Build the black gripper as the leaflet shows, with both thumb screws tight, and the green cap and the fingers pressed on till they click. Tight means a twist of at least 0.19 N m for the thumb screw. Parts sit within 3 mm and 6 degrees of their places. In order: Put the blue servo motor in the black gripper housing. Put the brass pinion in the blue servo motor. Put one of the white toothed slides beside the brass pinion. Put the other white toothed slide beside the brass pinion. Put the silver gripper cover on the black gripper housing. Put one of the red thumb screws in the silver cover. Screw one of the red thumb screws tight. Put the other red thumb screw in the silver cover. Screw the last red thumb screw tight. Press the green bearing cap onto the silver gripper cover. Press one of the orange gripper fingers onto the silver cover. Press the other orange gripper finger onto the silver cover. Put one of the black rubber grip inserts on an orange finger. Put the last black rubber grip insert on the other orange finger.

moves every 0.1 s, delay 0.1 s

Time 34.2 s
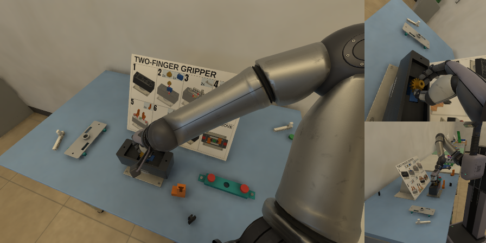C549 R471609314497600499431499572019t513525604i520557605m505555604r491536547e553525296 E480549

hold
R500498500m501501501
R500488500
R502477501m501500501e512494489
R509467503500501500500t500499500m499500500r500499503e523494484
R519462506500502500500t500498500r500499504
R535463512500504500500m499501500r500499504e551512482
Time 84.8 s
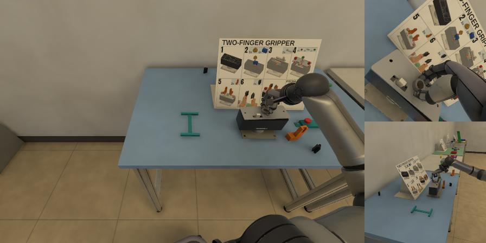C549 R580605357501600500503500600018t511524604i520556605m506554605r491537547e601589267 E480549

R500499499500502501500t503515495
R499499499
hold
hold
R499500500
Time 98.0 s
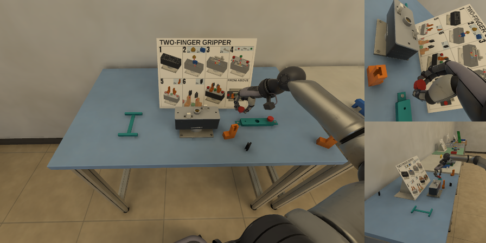C549 R558609363500600500425500566018t513523605i521553606m505554605r491536547e598571279 E480549

R487493497500474500500
R487493497500474500500
R487492498500474500500
R486493497500474500500
R486493498501474500500
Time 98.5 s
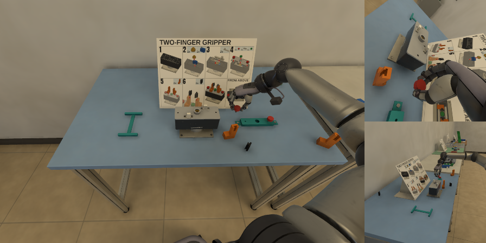C549 R554607362500600500408500539018t513523605i521553606m505554605r491536547e595565284 E480549

R486493497500474501500
R487493497500474501500
R487493497500474500500
R486493497500474500500
R486492497500474500500
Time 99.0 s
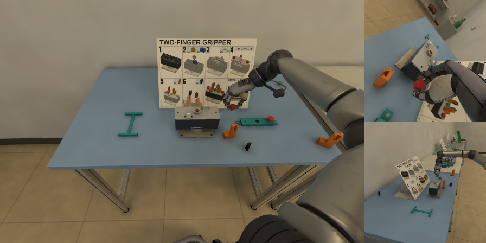C549 R548604361500600500400500501018t513523605i521553606m505554605r491536547e587558293 E480549

R486493497500474500500
R487493497500474500500
R486493497500474500500
R486493497500474500500
R486493497500474500500t503513496i498491497m499495498
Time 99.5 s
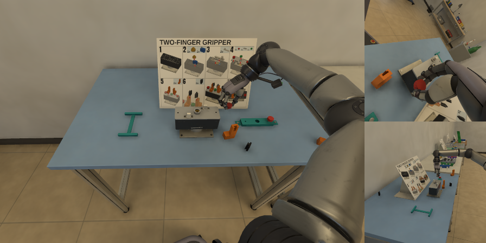C549 R543602360500600500406499466018t513523605i521553606m505554605r491536547e578555300 E480549

R487493497500474500500
R487494497500474500500
R487495497500474500500
R486497497500474500500
R486499497501474500500
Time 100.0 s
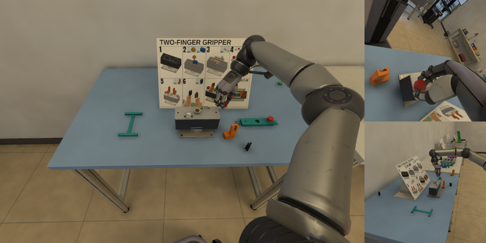C549 R538599359499600500424499435018t513523605i521553606m504553605r491536547e569554306 E480549

R487501497500475500500
R488502497500476500500
R491506498500481499500
R493510498500487500500
R496509498500493500500
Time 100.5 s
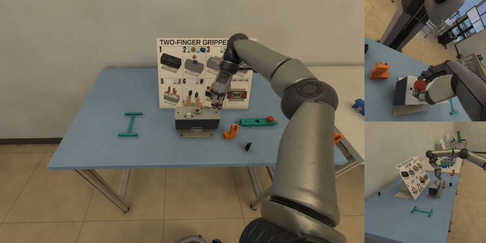C549 R534600359499600500446499416018t513523605i521553606m504553605r491536547e562554309 E480549

hold
hold
hold
hold
R500500499501500499500
R500501500
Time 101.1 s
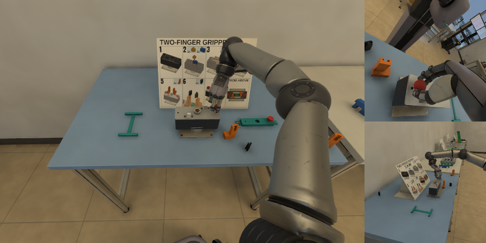C549 R533603358499600499452499412018t513523605i521553606m504553605r491536547e561555310 E480549

R500502500
R500503500
R499504499
R499504499
R499503499
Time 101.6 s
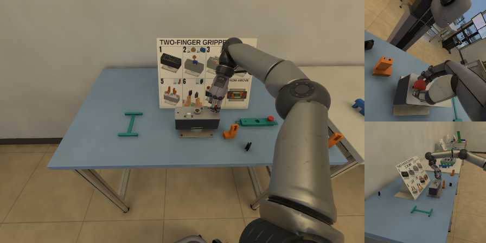C549 R534604359500600500452500412018t513523605i521553606m504553605r491536547e561555310 E480549

R500502499
R500502500t501512497m501496499
R500502499
hold
hold
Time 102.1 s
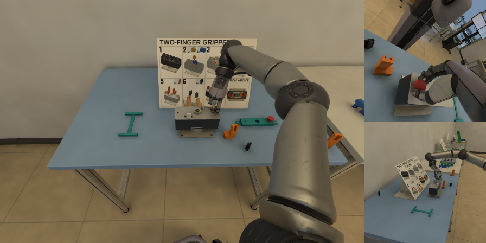C549 R534605359500600500452500412018t513523605i521553606m505554605r491536547e561556311 E480549

hold
R499500499
R499500499500504500500
R499500499501522500500
R500500499501544500500
R500500499501562500500
R500500499500571501500t504513497e559502462
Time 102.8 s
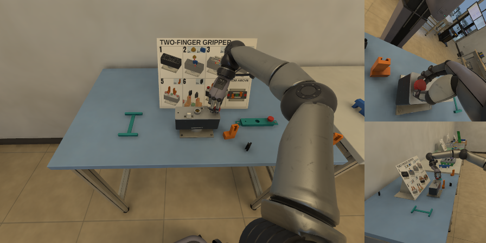C549 R534606359501600501437501422018t512523605i521553606m506554605r491536547e565555308 E480549

R500500499500575501500
R499500499500575502500
R499500499500575502500
R499501499501573502500
R499500499501571502500e530517466
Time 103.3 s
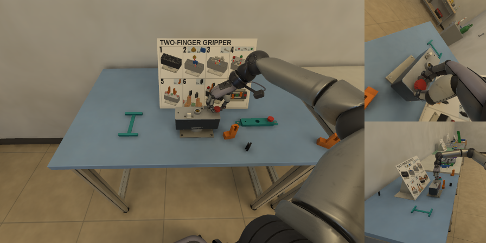C549 R534606359502600500402502520018t512524605i521554606m506555605r491536547e590557289 E480549

R498500499501568502500t505511497m499494497
R498500499501566502500e513514485
R498500499502567501500e505510496
R498500499502569501500
R498500499502572500500e484480516
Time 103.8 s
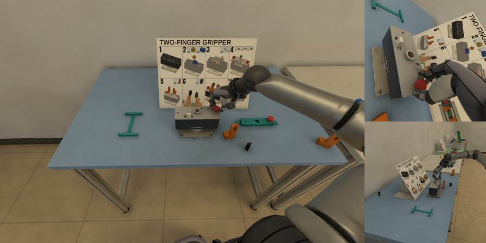C549 R533606359501600499456502590017t512524605i521554606m505554604r491536547e594561284 E480549

R498499500502574500500
R498500500502575500500
R499500500502575499500
R499499500502576499500
R499499500501576499500
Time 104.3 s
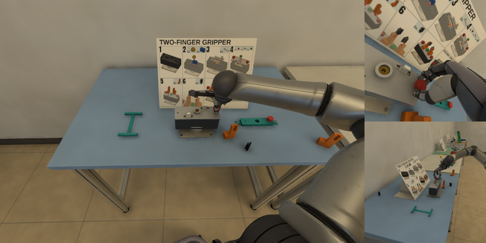C549 R533606359499600499543501590018t513524605i521554606m505554604r491536547e583548292 E480549

R498499500501576499500i497490497m500496499
R498500499501575499500
R498500499500575499500e441493524
R498500499500575499500e438492519
R498500499499576499500t503513497i499492498e436493515
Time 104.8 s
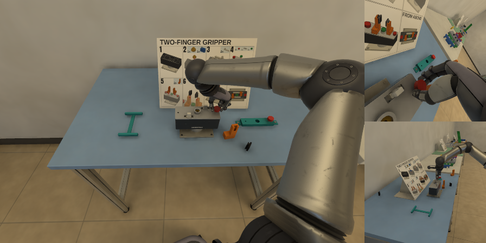C549 R534606359499600500599501511018t513523605i520553606m505553604r491536547e561540304 E480549

R497499500500565499500e445497511
R497499500501544499500
hold
hold
hold
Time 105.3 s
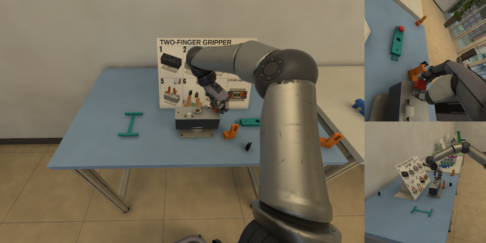C549 R534606359500600501578500438018t513523605i520553606m505554605r491536547e543539308 E480549

hold
hold
Rt501507498i499495498m500498499
Rt500501500i500499500m500499500e495497499
Rt500498500i500501500m500501500
R499499500500496500500t500497500i500502500m500503500e491493497
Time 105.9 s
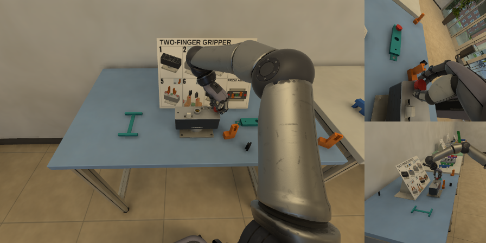C549 R533606359501600501578500437020t513522605i521555606m505555605r491536547e541538308 E480549

R499500500500477500500t500496500i500503500m500504500e491482489
R499499499500455500500t500494500i500508499m500506500r500499502
R500499499500438500500t500497500i499507499m500507500r500499504
R500498498500430499500i499504499m501504500r500499504e521468472
R500498498500427499500m501501500r500499505
